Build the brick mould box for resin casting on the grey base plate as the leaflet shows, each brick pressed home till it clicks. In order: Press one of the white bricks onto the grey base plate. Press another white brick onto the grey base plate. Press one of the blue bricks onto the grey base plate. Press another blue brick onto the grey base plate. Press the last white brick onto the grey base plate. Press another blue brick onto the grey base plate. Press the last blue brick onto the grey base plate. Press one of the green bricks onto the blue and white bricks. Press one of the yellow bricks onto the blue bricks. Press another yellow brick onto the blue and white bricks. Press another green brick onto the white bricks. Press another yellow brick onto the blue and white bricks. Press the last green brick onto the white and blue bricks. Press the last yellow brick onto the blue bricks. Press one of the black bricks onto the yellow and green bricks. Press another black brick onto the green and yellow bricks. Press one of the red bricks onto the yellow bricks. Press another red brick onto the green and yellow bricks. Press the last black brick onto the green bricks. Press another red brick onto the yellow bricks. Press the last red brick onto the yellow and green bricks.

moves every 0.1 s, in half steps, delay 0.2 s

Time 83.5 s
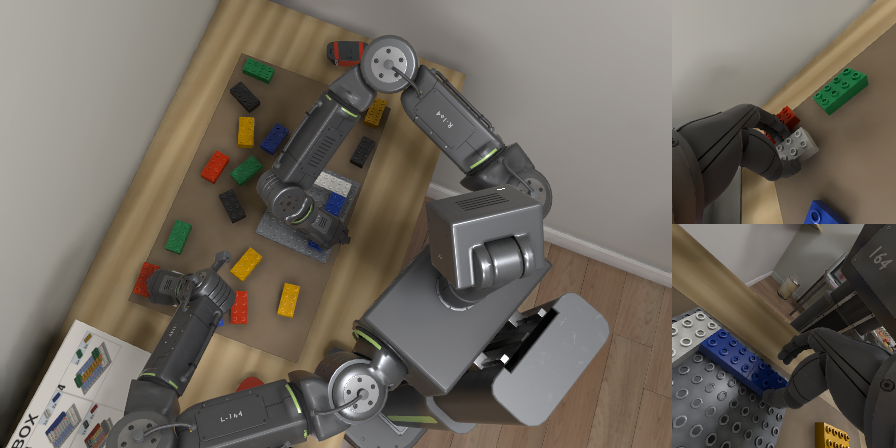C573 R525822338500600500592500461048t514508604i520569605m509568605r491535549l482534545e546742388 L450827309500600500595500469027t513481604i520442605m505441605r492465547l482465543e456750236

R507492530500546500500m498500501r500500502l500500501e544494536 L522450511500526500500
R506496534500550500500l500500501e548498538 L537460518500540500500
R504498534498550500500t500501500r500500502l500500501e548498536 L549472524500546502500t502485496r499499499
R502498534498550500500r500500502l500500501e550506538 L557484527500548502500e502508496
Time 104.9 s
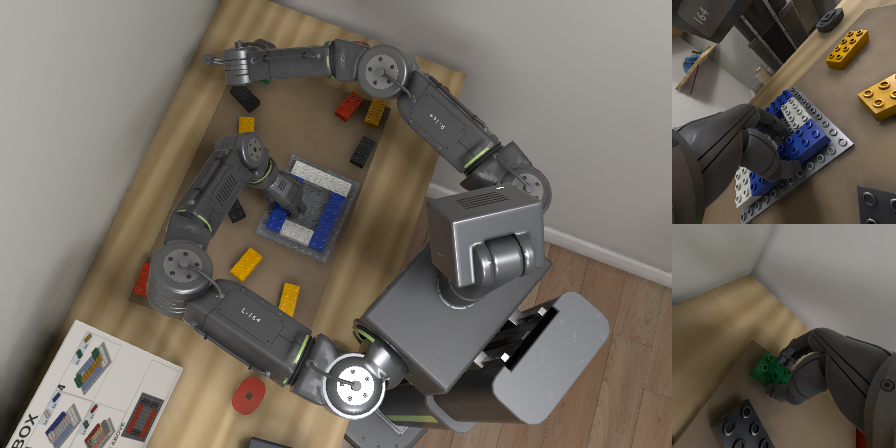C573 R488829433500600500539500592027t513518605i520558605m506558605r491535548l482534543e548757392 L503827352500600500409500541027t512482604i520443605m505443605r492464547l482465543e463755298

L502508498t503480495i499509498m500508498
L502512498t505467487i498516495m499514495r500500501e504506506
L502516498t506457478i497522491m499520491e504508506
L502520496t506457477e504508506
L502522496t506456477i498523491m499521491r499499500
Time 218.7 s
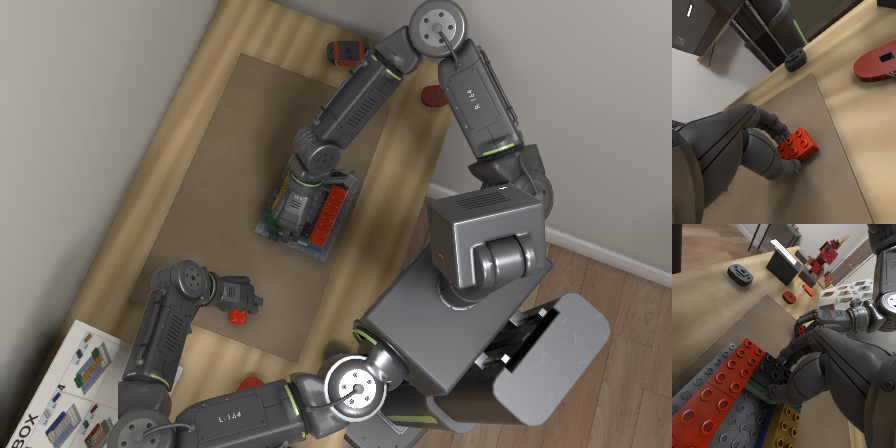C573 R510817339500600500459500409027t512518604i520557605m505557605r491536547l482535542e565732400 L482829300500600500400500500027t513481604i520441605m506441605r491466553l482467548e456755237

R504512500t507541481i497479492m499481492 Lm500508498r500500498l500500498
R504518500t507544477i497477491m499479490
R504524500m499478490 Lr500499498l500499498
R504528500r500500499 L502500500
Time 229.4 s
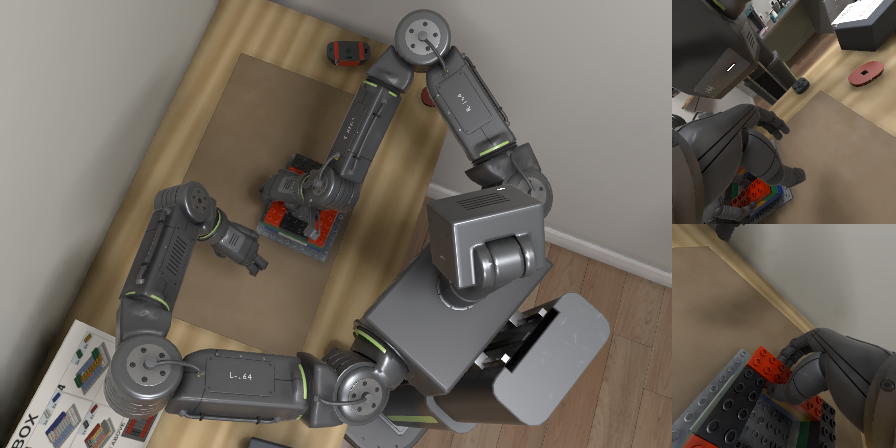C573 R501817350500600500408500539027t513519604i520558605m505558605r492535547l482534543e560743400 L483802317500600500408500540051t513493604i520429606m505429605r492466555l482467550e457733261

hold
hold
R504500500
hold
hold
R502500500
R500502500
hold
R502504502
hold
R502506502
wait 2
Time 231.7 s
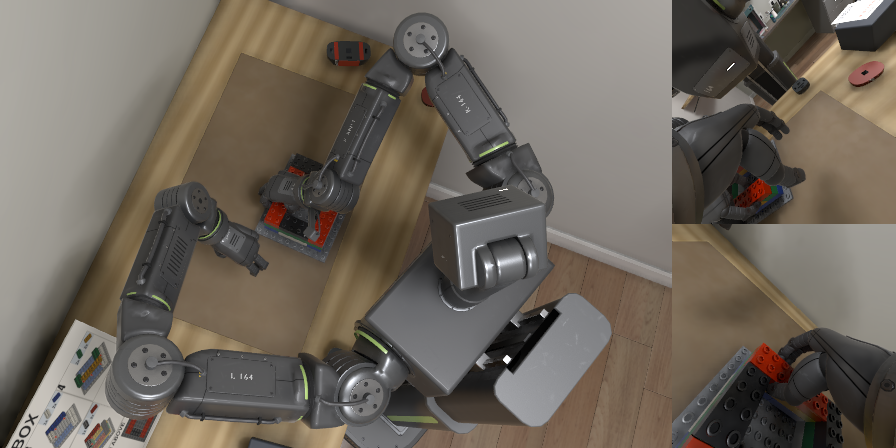C573 R501820351499600500408499539025t514519604i522556604m509556603r491536547l481535543e560746401 L483802317500600500408500540051t513493604i520429606m505429605r492466555l482467550e456733261

R502508498t503535486i496484495m496485494e498498500
R502500498t501513497i498495499m498495499e498492498
R502496498t500499500i500501500m501500500
R502490500t500499500m501501500
R502468498t500499500i501502500m501502500
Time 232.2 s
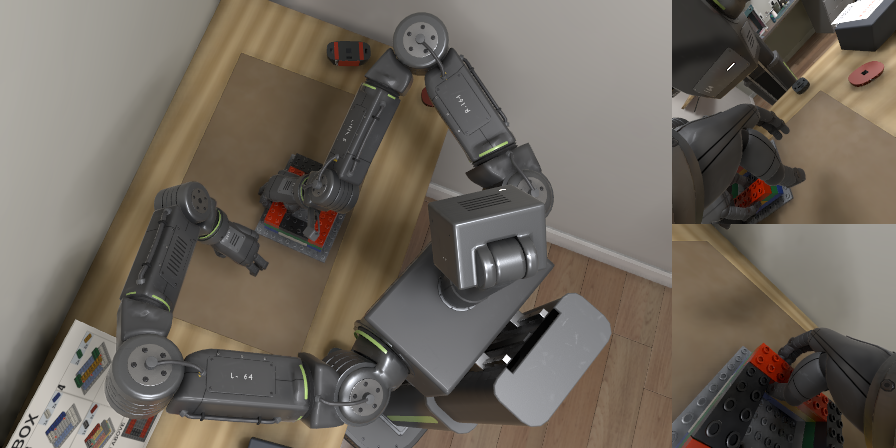C573 R501820351500600500408499539026t514518604i522556605m508556603r491536547l481535543e560745400 L483802317500600500408500540051t513493604i520429606m505429605r492466555l482467550e456733261

R502446496t500499500i501502500m500502500
R503448488500500500500t500495499i500506500m500506500r500499501l500500501e504456492
R503466482t500496500i499506501m498506501r500498503e493460484
R503486482t499498500i498504500m497504501r500499505l501498504
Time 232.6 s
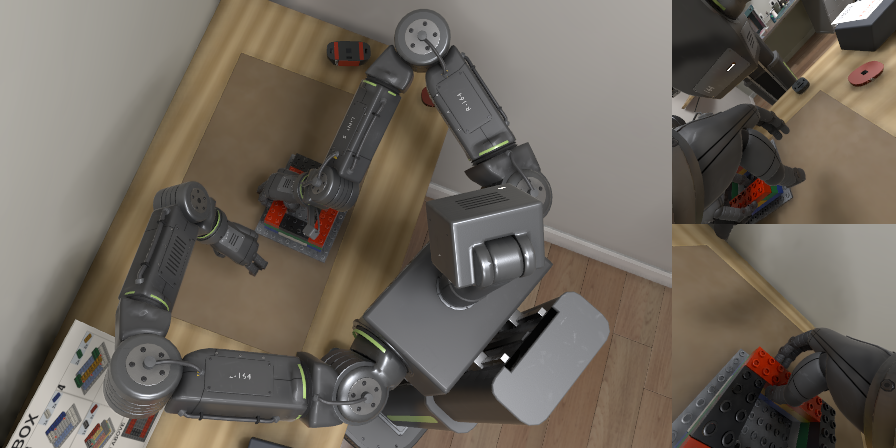C573 R501816351500600500408500539031t514515604i523559605m509559604r491536547l481535543e560742400 L483802317500600500408500540051t513493604i520429606m505429605r492466555l482467550e457733261

Rt499501500i498502500r500499504l501497504
R502498496t499502500m498501501l501499504
Rr500500502l500500503
Ri499500500r500500502
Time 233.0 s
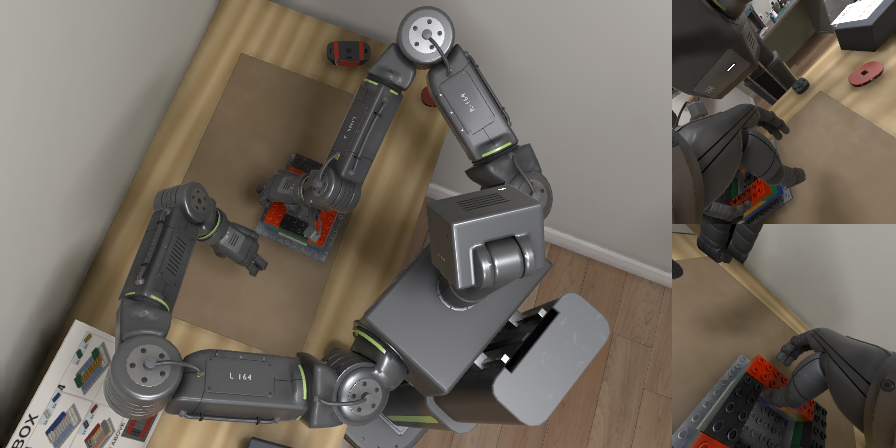C573 R501812348500600500408500539039t513512604i521564605m507564605r491534551l482533546e559737398 L483802317500600500408500540051t513493604i520429606m505429605r492466555l482467550e457733261

hold
Rt504502501i500503501
Rt524513499i501514500m500509501r500499506l501500501
Rt541532489i502534492m499528501r499504527l500499511
Rt541549474i502547481m499548493r496537546l494517534
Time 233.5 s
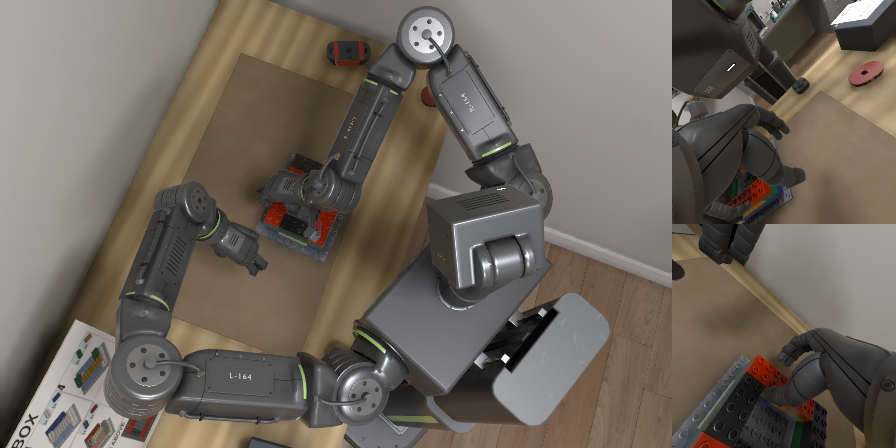C573 R501812348500600500408500539039t515514605i520566606m506565605r492534554l482533549e559737398 L483802317500600500408500540051t513493604i520429606m505429605r492466555l482467550e457733261

Rt519556463i501538480m498547485r494582527l486553533
Rt495547466i500520486m498531484r495580504l484567513
Rt488528479i500507494m499514489r496553482l488551493
Rt495509492i499499501m500504496l496520489
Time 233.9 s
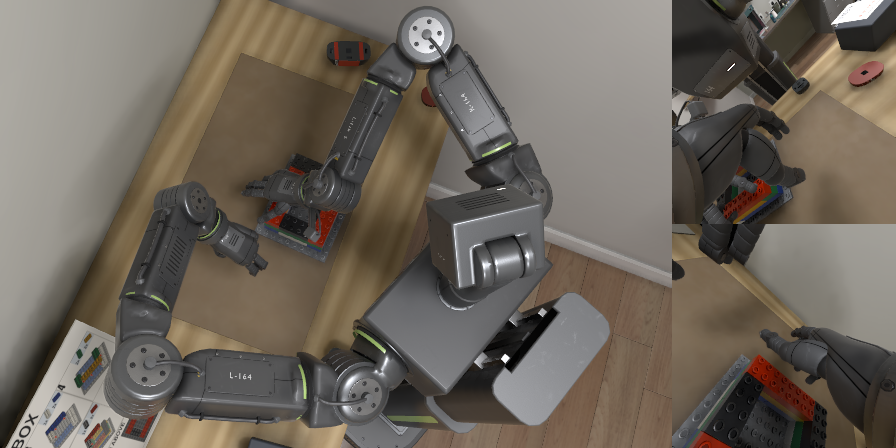C573 R501812348500600500408500539035t561567576i522614588m504616598r488587602l473563588e559737398 L483802317500600500408500540051t513493604i520429606m505429605r492466555l482467550e457733261

Rt497495505i494481515m499483510r500498501
Rt493482511i491454523m499443512r502460516l502483509
Rt483470511i494434517m501419485r505424500l509452506
Rt474463501i498441505m502435462r506425469l514438482
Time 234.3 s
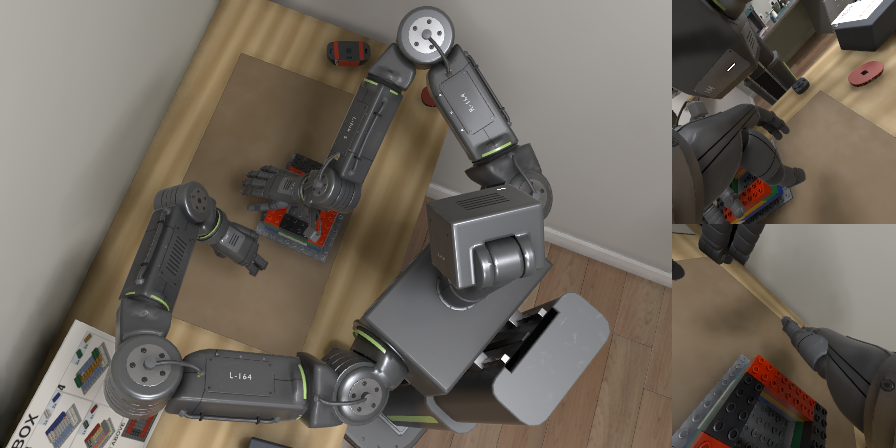C573 R501812348500600500408500539016t551582566i519608594m503613598r485615587l466597577e559737398 L483802317500600500408500540051t513493604i520429606m505429605r492466555l482467550e457733261

Rt476470495i500465497m503469461r504455459l512454468
Rt484481494m501493480l508482470
Rt492490496i500496499m500499493
Rt497496499r500500495l501499495
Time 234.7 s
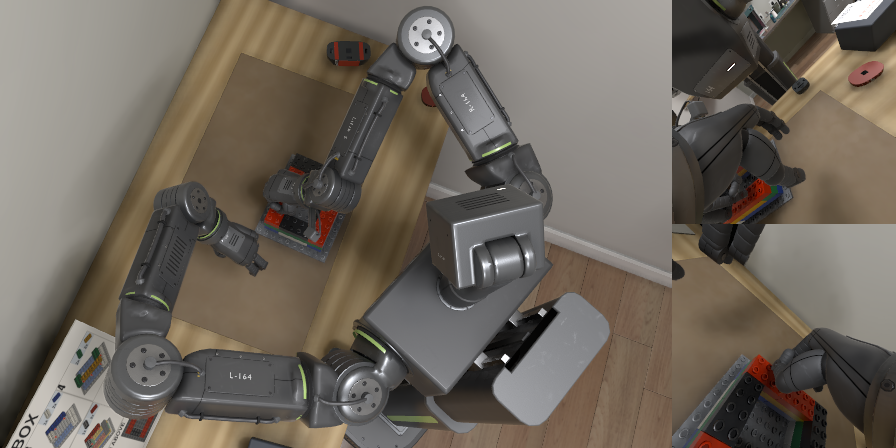C573 R501812348500600500408500539000t524544571i514543605m505537566r491534564l480533561e559737398 L483802317500600500408500540051t513493604i520429606m505429605r492466555l482467550e457733261

R502506500t498497499r500500496l500500496
R502516500
R502526500
R502532500
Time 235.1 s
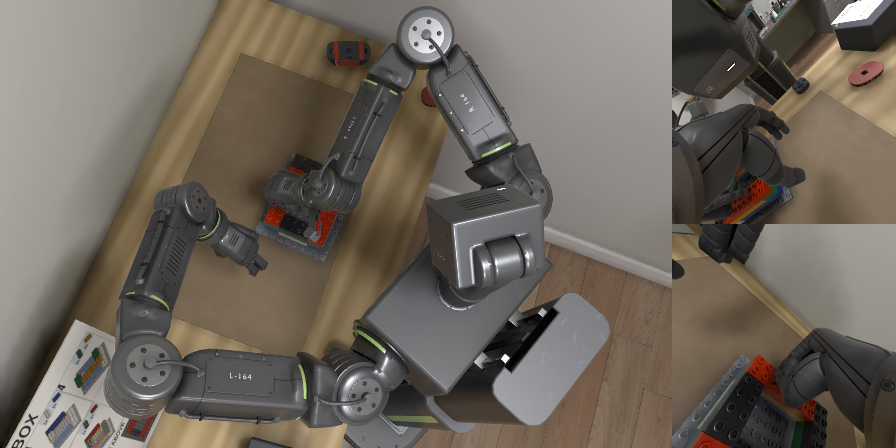C573 R501812348500600500408500539000t519538568i514541605m505537562r491534556l481532551e559737398 L483802317500600500408500540051t513493604i520429606m505429605r492466555l482467550e457733261

R502530498
R504526498
R504528498
Ri500502501
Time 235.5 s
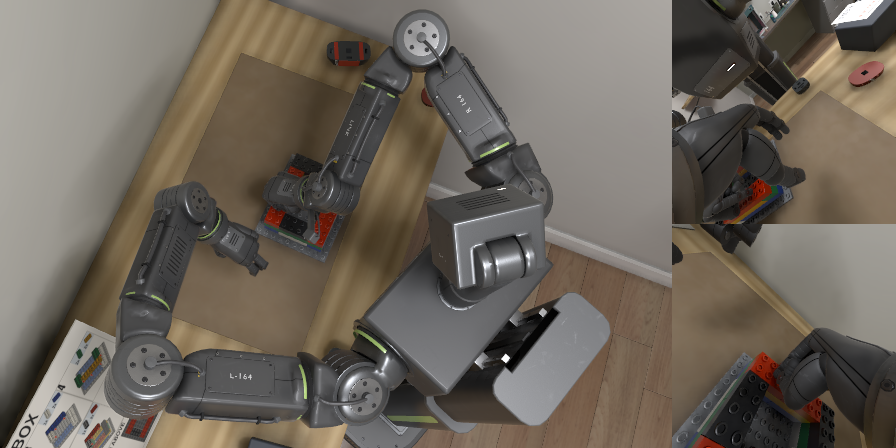C573 R500816348499600500408499539000t518537568i515539604m505537562r492533556l481533550e558740398 L483802317500600500408500540051t513493604i520429606m505429605r492466555l482467550e457733261

R506516498
R506500498
R506488496e502486498
R504476498i499503501e504478496
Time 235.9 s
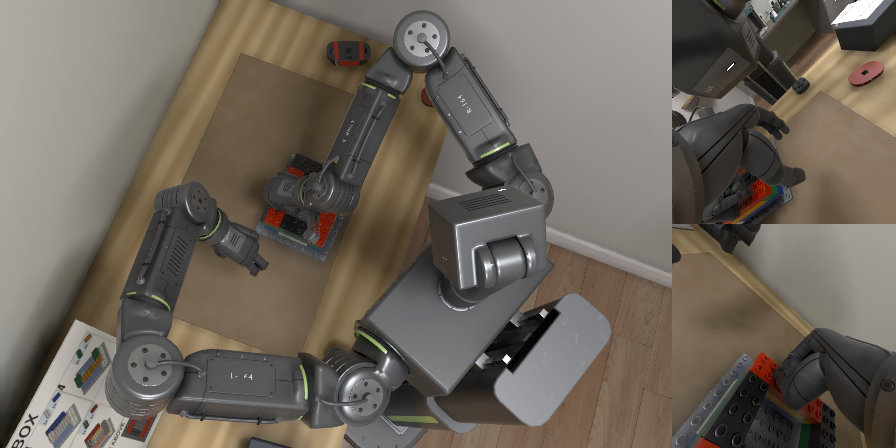C573 R500816349499600500408499539000t518537568i515538604m505537562r492533556l481533550e558741399 L483802317500600500408500540051t513493604i520429606m505429605r492466555l482467550e456733261

R504472498
Ri500501500
Ri500499500
hold
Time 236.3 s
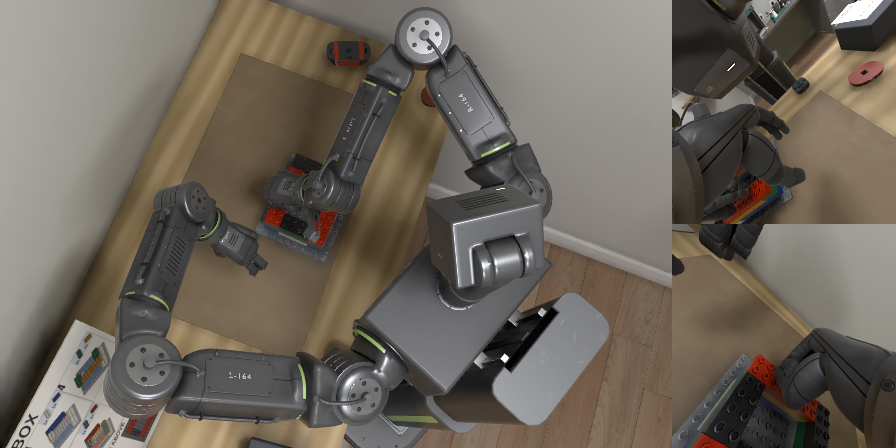C573 R501813348500600500408500539000t518537568i514541605m505537562r492533556l481533550e559738398 L483802317500600500408500540051t513493604i520429606m505429605r492466555l482467550e457733261

hold
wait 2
Rt500500502i500503501m500500501
Rt499499514i499515503m500500509
Rt497484532i501531503m499512529
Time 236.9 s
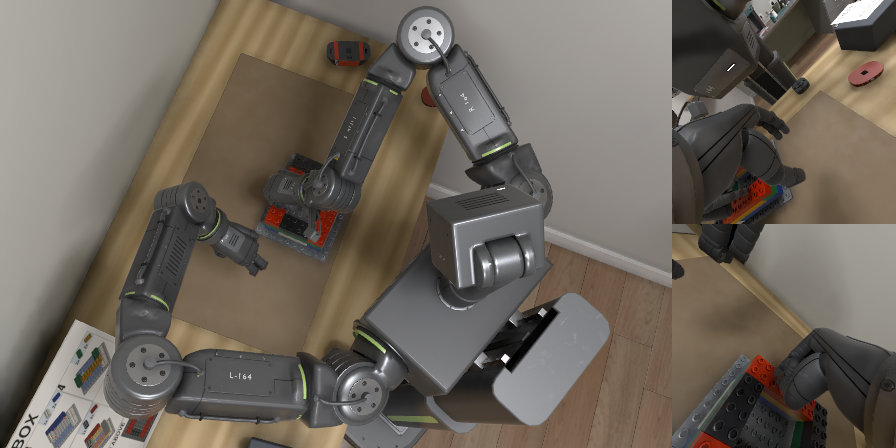C573 R501812348500600500408500539000t518537568i514540605m505537562r492533556l481533550e559737398 L483802317500600500408500540051t513493604i520429606m505429605r492466555l482467550e457733261

Rt495461534i503539500m499531539l501500500
Rt496457522i505535497m500549532
Rt498468506i505524496m501541515
Rt499484498m502525502
